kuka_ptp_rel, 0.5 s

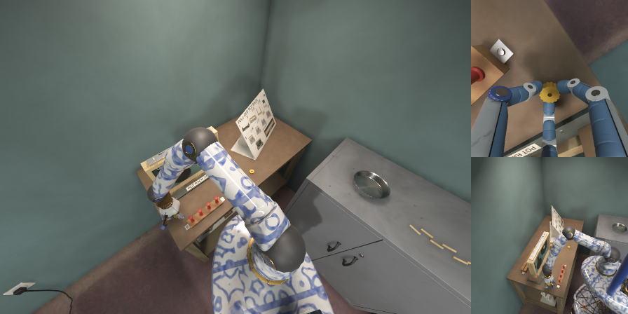R joints -28 60 32 100 -51 35 42, 349 369 19, 0 1 -100, 67 74 0, 24, tips 0 -19 146, 18 10 146, -17 9 146. Torso joints 577. Base. Camera 14 134 835, 61 -14 -78, -22 -97 0

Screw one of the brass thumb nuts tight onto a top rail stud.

PTP_REL {A1 1.42, A2 -3.46, A3 2.17, A4 1.31, A5 2.38, A6 2.40, A7 -1.56}
GRIP(8.9)
SET_index({index_x 0.8, index_y 0.9, index_z 1.1})
